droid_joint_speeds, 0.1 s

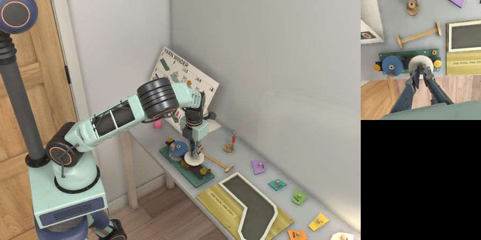R joints 39 50 59 114 122 -47 27, 488 65 113, 5 6 -100, 41 -91 -3, 10. Torso joints 383. Base. Camera 23 -921 1176, 29 72 -63, 93 -38 0

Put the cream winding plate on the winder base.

[0.12, 0.14, 0.18, 0.03, -0.20, -0.13, -1.04, 1.00, 0.000, 0.000, 0.000, 0.00]
